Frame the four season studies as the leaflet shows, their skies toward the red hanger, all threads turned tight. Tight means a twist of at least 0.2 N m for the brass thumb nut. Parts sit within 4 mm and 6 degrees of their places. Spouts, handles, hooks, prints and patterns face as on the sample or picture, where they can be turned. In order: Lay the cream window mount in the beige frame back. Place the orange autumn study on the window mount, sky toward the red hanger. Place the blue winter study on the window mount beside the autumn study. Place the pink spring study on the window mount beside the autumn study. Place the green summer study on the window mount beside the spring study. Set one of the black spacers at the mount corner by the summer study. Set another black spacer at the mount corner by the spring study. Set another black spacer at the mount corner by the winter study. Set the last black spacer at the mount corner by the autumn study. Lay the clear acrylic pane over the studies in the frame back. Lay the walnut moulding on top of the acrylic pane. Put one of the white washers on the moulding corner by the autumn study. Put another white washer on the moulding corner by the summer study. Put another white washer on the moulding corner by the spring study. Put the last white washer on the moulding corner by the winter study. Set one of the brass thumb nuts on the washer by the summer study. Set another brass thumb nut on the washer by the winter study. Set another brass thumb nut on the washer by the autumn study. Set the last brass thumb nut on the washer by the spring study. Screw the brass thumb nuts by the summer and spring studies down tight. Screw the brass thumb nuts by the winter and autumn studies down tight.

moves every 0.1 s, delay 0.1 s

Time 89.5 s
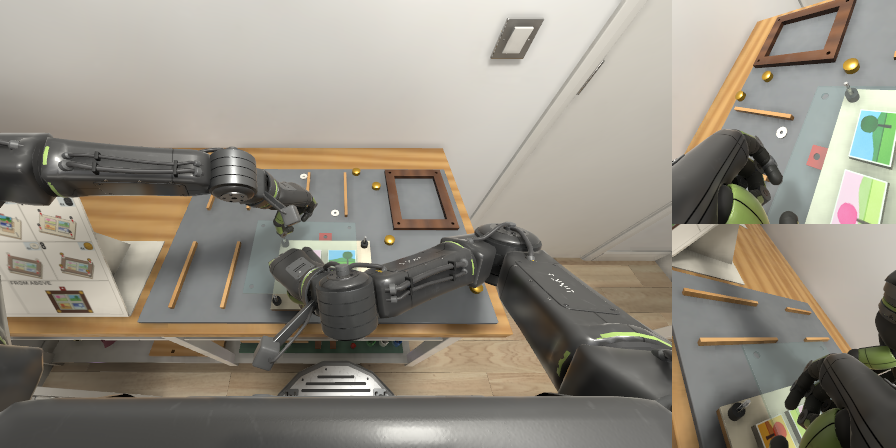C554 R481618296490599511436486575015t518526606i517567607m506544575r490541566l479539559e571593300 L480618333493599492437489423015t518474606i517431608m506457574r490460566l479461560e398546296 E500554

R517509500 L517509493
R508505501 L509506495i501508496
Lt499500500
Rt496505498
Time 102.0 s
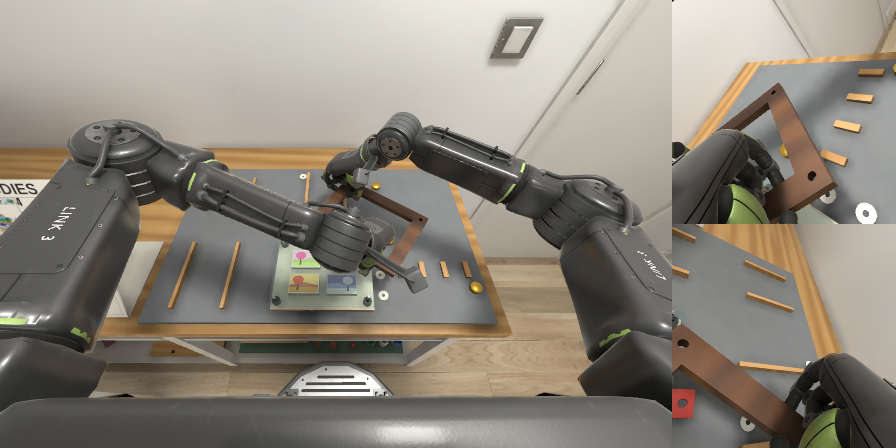C554 R503617356500600500415500552013t517527607i517565608m506545563r490542556l478542551e587573304 L519618311501600500447500415011t517472607i518437609m506455563r490457555l478458550e433556312 E500554

R469499470500486500500 L488499484500485501500e509504501
R469499470499486500500 L488500484500486501500e509505501
R470500469499486500500 L487500484500486501500e509504501
R471501469500487500500 L487501485499486501500e510500501
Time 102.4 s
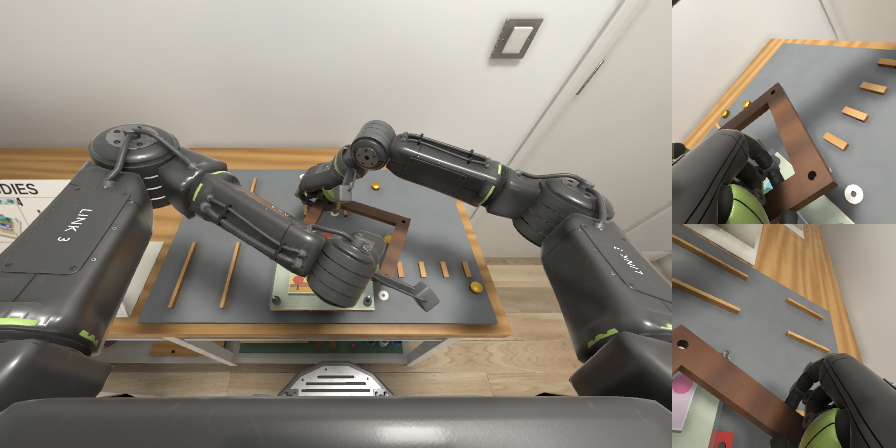C554 R489617344500600500406500533013t517527607i517566608m506545563r490542556l478542551e580574306 L515617304501600500466500406011t518472607i518437609m506455563r490457555l478458550e438558312 E500554

R472502469500487500500 L487502486499486501500e511502500
R473503469500486500500 L488504487500486501500
R476505471500487500500 L488506489500487501500
R480507475500489500500 L490508491500488501500
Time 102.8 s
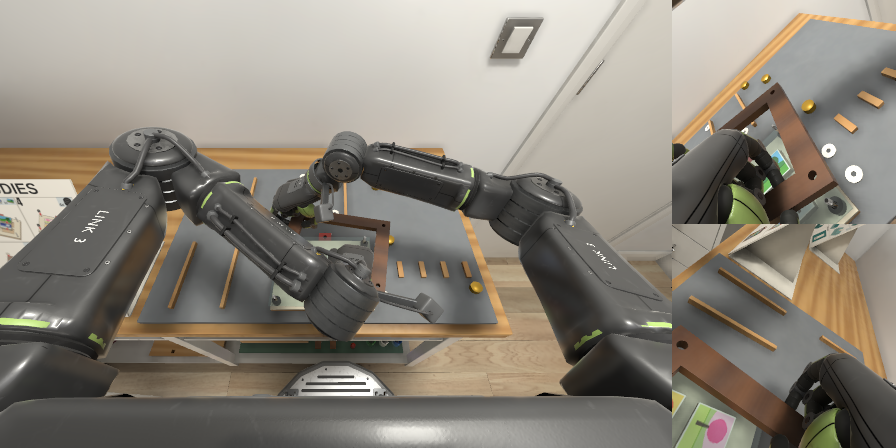C554 R478617334500600500401500516013t517527607i517566608m506545563r490542556l478542551e572575308 L511618298501600500483500401011t518472607i518437609m506455563r490457555l478458550e443560313 E500554

R487509482499492500500 L493509494499491501500
R493508488500494500500 L496509497499494501500
R497505493500497500500 L498506499
L498502500500498501500t498489495
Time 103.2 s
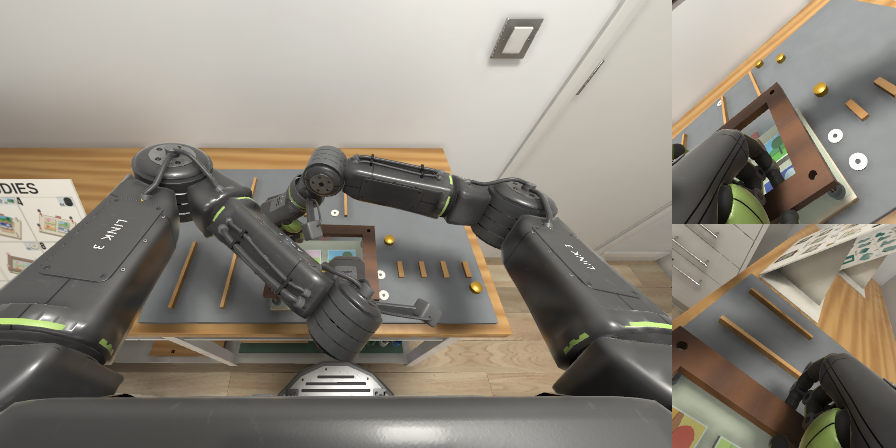C554 R470621324500600500400500500013t517527607i517566608m506545563r490542556l478542551e567578308 L508622295501600500499500400011t518472607i518437608m506455563r490457555l478458550e445565312 E500554

L498501500500499501500
hold
L499501500
R502503500 L499503501
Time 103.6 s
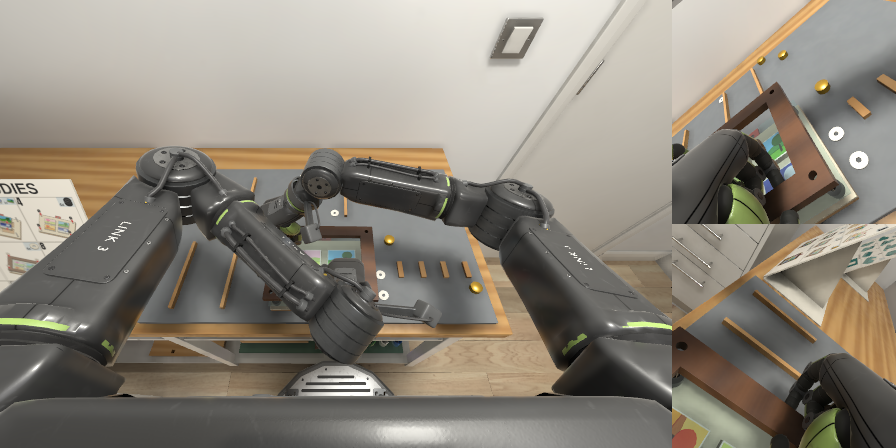C554 R469621324499600500400499499013t517527607i517566608m506545563r490542556l478542551e566578308 L508622295501600500500500400011t518472607i518437608m506455563r490457555l478458550e446565312 E500554

R502507500500500499500 L499507501
R502509501 L499509502
R502508501 L498509502
R502507500 L498507501
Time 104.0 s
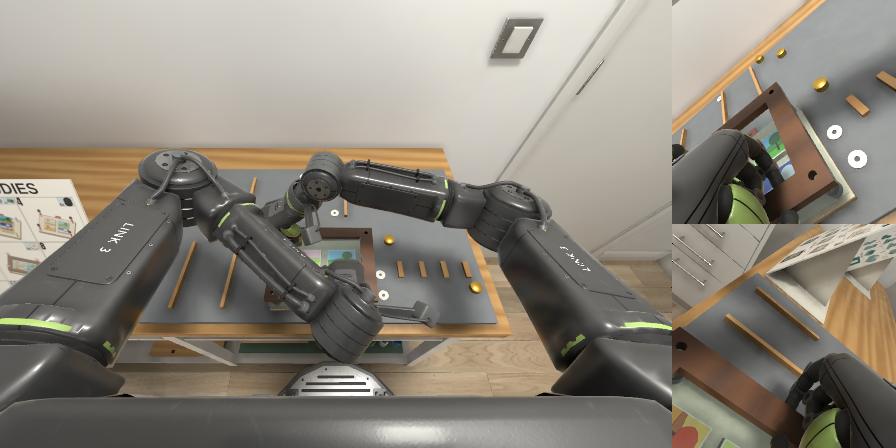C554 R470624324500600500400500499013t517527607i517566608m506545563r490542556l478542551e566579308 L508625295501600500500500400011t518472607i518437608m506455563r490457555l478458550e446567312 E500554

R502506499 L498506500
R502506499 L499506500
R502507499 L499508500
R502509499 L499509500e499501500
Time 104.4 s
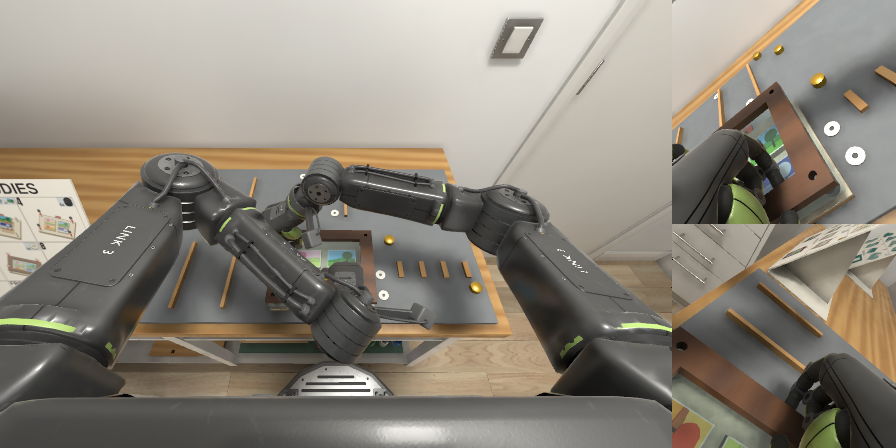C554 R470627324500600500400500499013t517527607i517566608m506545563r490542556l478542551e566581307 L508627295501600500500500400011t518472607i518437608m506455563r490457555l478458550e445568311 E500554

R502509500 L498509500e499502499
R502508500 L498508500e499502499
R502510500t501509496i502490496 L498507500t498492496i502510495
Rt500503499i500496499 L499505501500500500500t500497499i501504499
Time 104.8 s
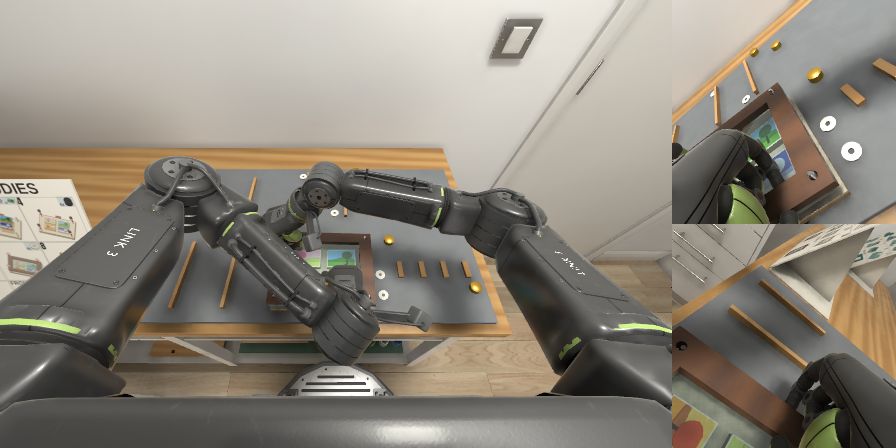C554 R469629325499600500400499499013t517527607i517566608m506545563r490542556l478542551e566582307 L507631296501600500501500400011t518472607i518437608m506455563r490457555l478458550e445569311 E500554

R502507500t500498501i500502502 Lt500501500i500499500
Rt499496501i499504501 Lt500504500i499497500
Rt500495500i500504499 Lt499505500i499495500
Ri500503499
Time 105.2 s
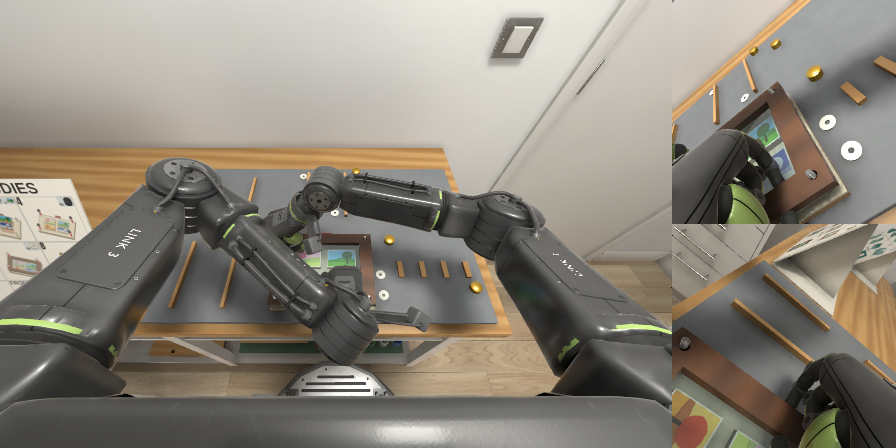C554 R470632324500600500400500499015t517526607i517568609m506545563r490542556l478542551e566583306 L508632296501600501501501400013t518474608i518436608m506455563r490457555l478458550e445570311 E500554

Rt500499500i500502500m500500501r500500501l500500501 L500500498t500501500i500496500
Rm500499505r500500503l500499504
Rm500498507r500499503l501497504
R499498499m500499508r500498507l500499504 L500498498i499498501
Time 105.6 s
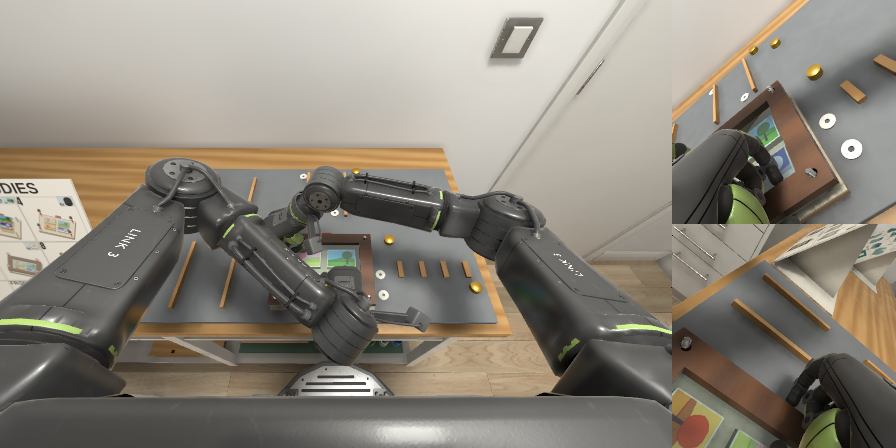C554 R470631324500600500400500499020t516523607i517571608m506544565r490542557l478541552e566583306 L507632296501600500501500400019t518477608i517432608m506455563r490457555l478458550e445570311 E500554

R498496498m500500506 L501496497
R499490498i500500499r500500504l500500502 L501491497500501500500m500500501r500501501l500500501
R502485499501501500500m500500502r500500502 L500487498500502500500t499499499i500500499m500501505r500502504l500502504
R512481501501506500500r500500502l500500502 L500487499500506500500i500501499m500500506l501503504
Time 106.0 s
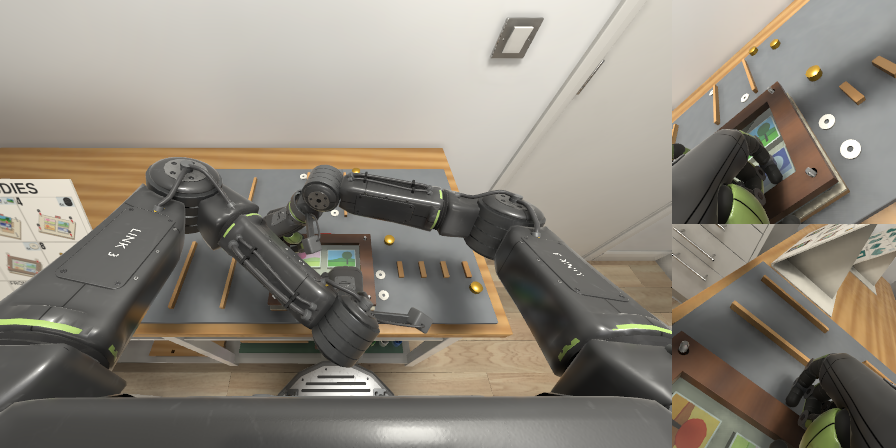C554 R470630324500600500400500499019t516523607i517571608m506543573r490540564l478540556e566582307 L508630295501600500500500400019t518477608i517430609m506455563r490457556l478458551e446569311 E500554

R524480502500511500500m500500501l500500502e526487500 L500489499500511500500m500500506r500502506l501501503
R537480503500514500500e537489495 L501488500500516500500m500500506r500500504l501502503
R546481504500516500500e544491490 L500487500500518500500t500499500m500501505r500500503l501502503
R550484505500518500500l501500501e547492485 L501486499500519500500r500500502l501501503
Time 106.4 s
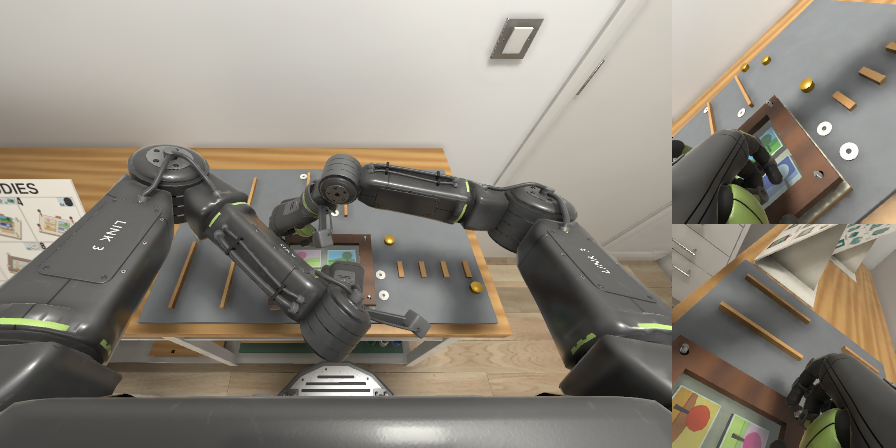C554 R477623325500600501400500510019t516523607i517571607m506543574r490540566l478540558e576578306 L508626295501600500489500401018t517476607i517431608m506455569r490459561l478460555e442564312 E500554

R551485505499518500500e546491482 L501486500500519500500t500501500i500499500r500500502
R551487504499518500500e544491479 L501486500500519500500m500500501r500500502
R551488504500518499500l500499501 L500487500500519500500r500500502l500500501
R552489505500518499500 L500486500500519499500l500500501
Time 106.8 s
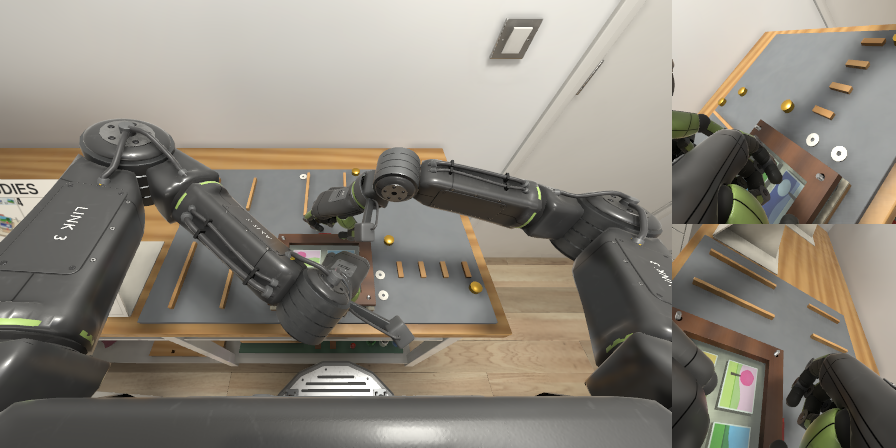C554 R501616328499600500408499539019t516523607i517571607m506543574r490540566l479540559e596574299 L508620295500600500458500409018t517476607i517430608m506456574r490459564l479462558e434555312 E500554

R552489505500518500500 L501487501500519499500r500501501e477479496
R551490505500518500500 L502487501500519499500l500499501
R551490505500518499500 L502487502500519500500
R551492505499518499500 L502487502499519500500
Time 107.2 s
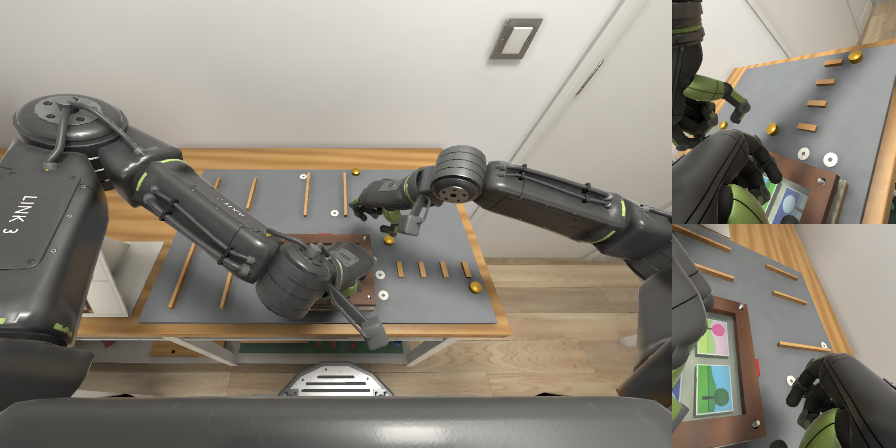C554 R524611330499600501422499562019t516523607i517571607m506543574r490540566l479539560e613570286 L509615296501600500434501425018t517477607i517430608m506456574r490460566l479461559e426547311 E500554

R552491505499519500500 L503487503500519499500
R551492505500518500500 L504487504500519499500
R551493505500518499500 L504488504500519500500
R549495505500517499500 L505490505500519500500e496478495
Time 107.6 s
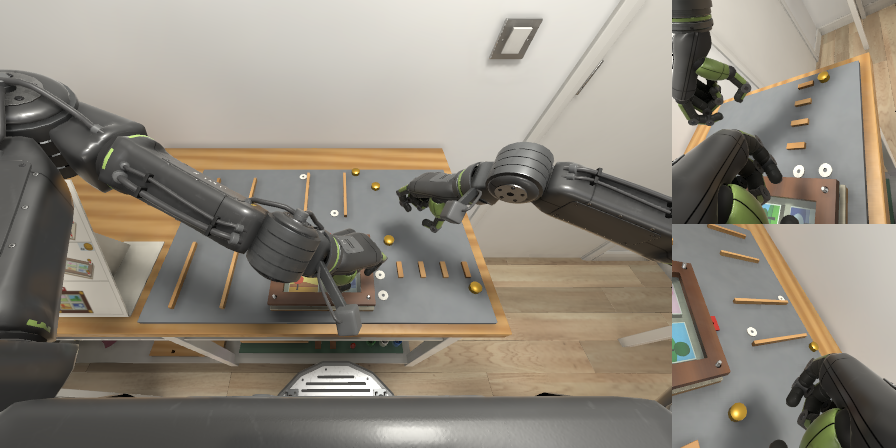C554 R544608332499600500439500579019t516523607i517571607m506543574r490540566l479539560e624565271 L510610297501600500417501444019t517477607i517430608m506456574r490460566l479461559e419539308 E500554

R545497504500516500500 L505491505500519500500e501478495
R534499503500512500500 L506493506500519500500e505479496
R522501502500508500500 L507495507500519500500
R511501501500504499500 L508497508500519499500
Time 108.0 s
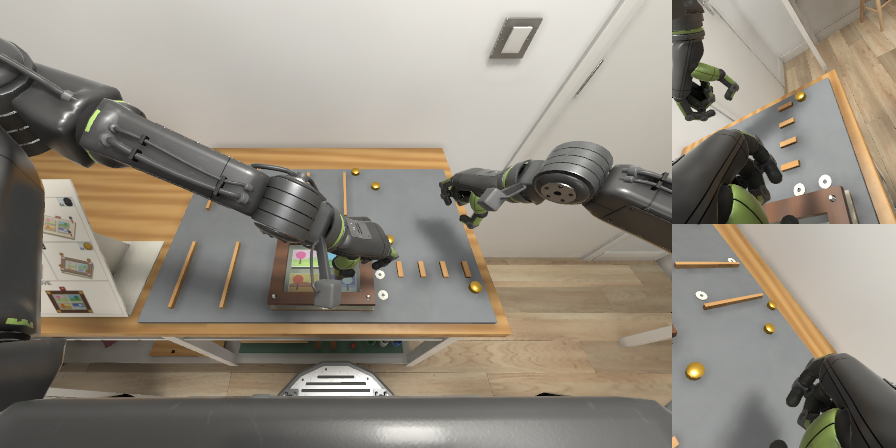C554 R565607335499600500461499592019t516523607i517571607m506543574r490540566l479539560e630560259 L513606300500600500404500473019t517477607i517430608m506456574r490460566l479461559e419530306 E500554

R503500500500502499500 L509499508500519499500
L509502508500520499500
L508504506500520500500
L507506506500520500500
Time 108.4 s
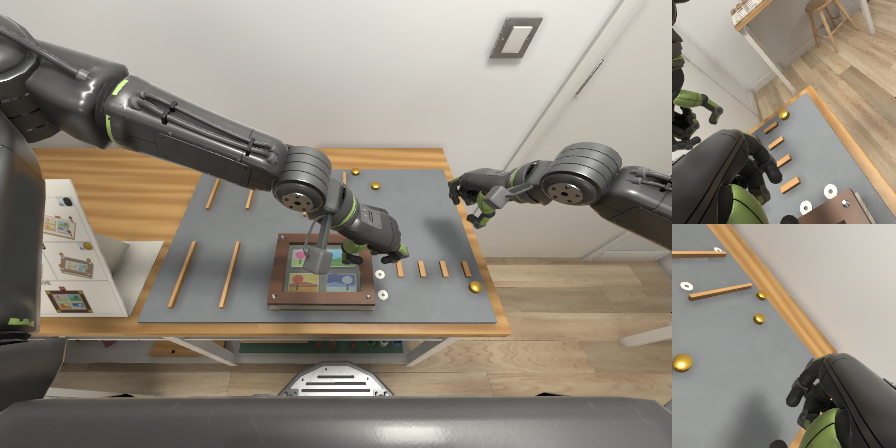C554 R568607335500600500466500594019t516523607i517571607m506543574r490540566l479539560e630560258 L517605304501600500400501501019t517477607i517430608m506456574r490460566l479461559e423528307 E500554

L506507505500519499500
L506508505500519499500
L506508504501520500500
L506509504501520500500
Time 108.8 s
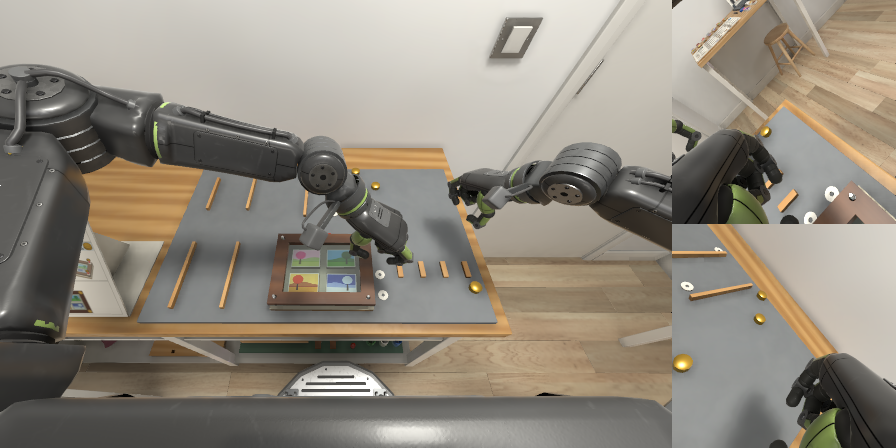C554 R568607335500600500465500594019t516523607i517571607m506543574r490540566l479539560e631560258 L520609307501600499404501529019t517477607i517430608m506456574r490460566l479461559e425541310 E500554

L505509504500520500500
L504510504500519500500e519517504
L504510503500519499500
L503511503501519499500
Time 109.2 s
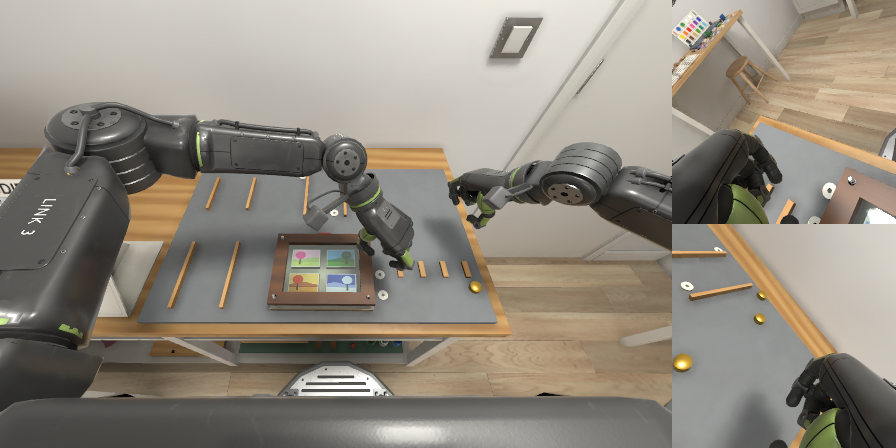C554 R568607335500600500465500594019t516523607i517571607m506543574r490540566l479539560e630559258 L523613309500600499417501555019t517477607i517430608m506456574r490460566l479461559e432551312 E500554

L503511502501519500500
L503511502501519500500
L503511502500520500500
L502511502500519500500e526508500
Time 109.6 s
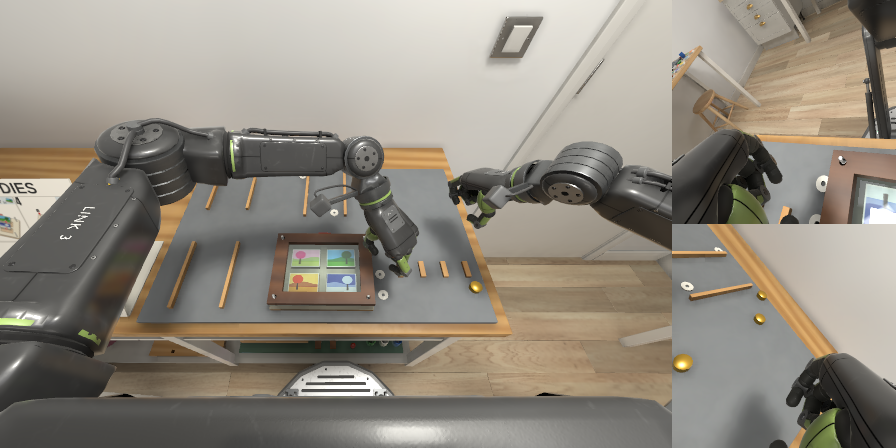C554 R568607335500600500465500594019t516523607i517571607m506543574r490540566l479539560e630559258 L524618311500600500435501576019t517477607i517430608m506456574r490460566l479461559e441557313 E500554

L502511501500519500500e526505499
L501511501501519500500e523511497
L501511500501519500500e522519495
L501512500501519500500e524521494
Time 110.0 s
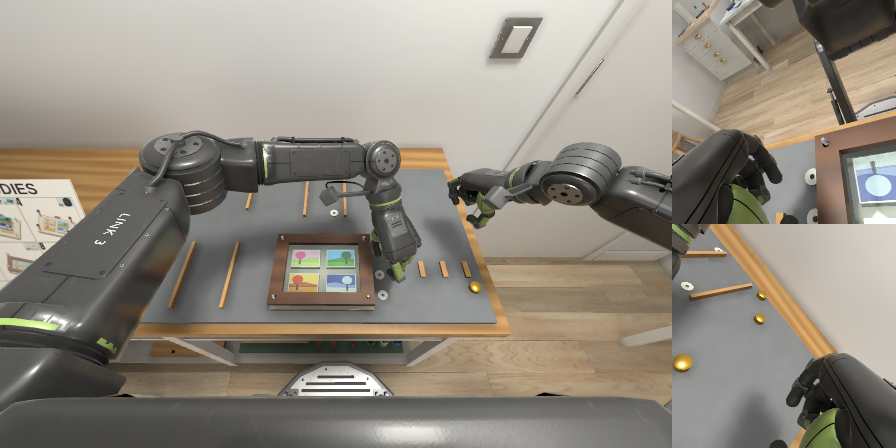C554 R568608335500600500465500594019t516523607i517571607m506543574r490540566l479539560e630560258 L525624312500600499460501592019t517477607i517430608m506456574r490460566l479461559e450562312 E500554

L501512500500519500500e524517493
L500511500500518500500
L499510500500517500500
L499508500501514500500
